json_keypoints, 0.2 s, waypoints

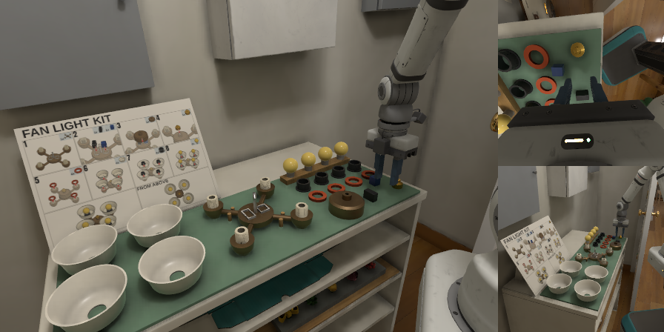R 272 -357 57, -1 2 -100, -87 50 2, 35. Base. Camera 216 379 429, 49 -76 -43, -85 -52 -7
{"arm": {"points": [274.0, -358.9, 177.2, 296.5, -370.6, 56.7, 248.3, -343.0, 57.8]}, "base": [0.0, 0.0, 0.000]}

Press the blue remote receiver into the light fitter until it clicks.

{"arm": {"points": [289.6, -378.0, 185.8, 312.5, -390.2, 65.4, 264.1, -363.0, 66.2]}, "base": [-0.9, 0.0, 0.000]}
